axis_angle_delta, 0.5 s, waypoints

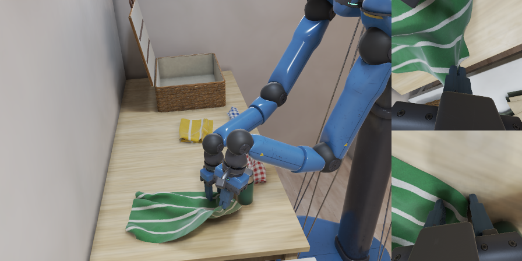R 541 100 13, 1 0 -100, -87 -50 -1, 42. L 534 300 148, 21 0 -98, -69 71 -15, 3. Base. Camera 656 1140 926, -5 -86 -52, -99 9 -6

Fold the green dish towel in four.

right position: 0.0 -0.1 -0.3; rotation: -0.50 0.71 0.49 0.7; gripper: 3.9
left position: 0.1 0.0 -0.1; rotation: 0.02 0.97 -0.23 0.5; gripper: 0.0
base: 0.0 0.0 0.0
